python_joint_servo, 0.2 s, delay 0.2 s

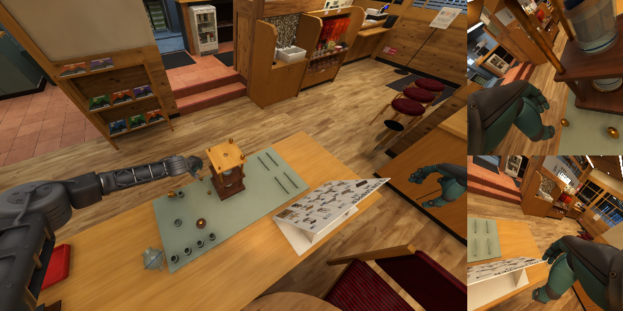R joints 79 84 -66 107 74 -70 31, 536 -458 411, -1 0 -100, 99 -11 -1, 62, tips 15 8 125, 23 85 126, 6 85 126, -10 41 66. L joints 74 50 -103 85 45 -40 54, 630 306 107, 0 9 -100, -100 9 0, 35, tips 15 -22 124, 23 -72 125, 7 -72 125, -10 -40 66. Torso joints 497. Head 13 52. Camera 234 16 815, 61 13 -78, 22 -98 0
right.servo_j([1.373, 1.463, -1.157, 1.866, 1.297, -1.226, 0.534])
right.gripper.move(0.062)
right.move_thumb(0.015, 0.008, 0.125)
right.move_index(0.023, 0.085, 0.126)
right.move_middle(0.006, 0.085, 0.126)
right.move_ring(-0.010, 0.041, 0.066)
left.servo_j([1.297, 0.880, -1.805, 1.478, 0.782, -0.691, 0.949])
left.gripper.move(0.035)
left.move_thumb(0.015, -0.022, 0.124)
left.move_index(0.023, -0.072, 0.125)
left.move_middle(0.007, -0.072, 0.125)
left.move_ring(-0.010, -0.040, 0.066)
torso.move(0.497)
head.move(0.219, 0.901)

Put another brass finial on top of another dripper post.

right.servo_j([1.374, 1.463, -1.156, 1.865, 1.298, -1.226, 0.533])
right.move_thumb(0.015, 0.009, 0.125)
left.servo_j([1.248, 0.832, -1.825, 1.410, 0.702, -0.658, 1.051])
left.move_ring(-0.010, -0.041, 0.065)
head.move(0.216, 0.903)
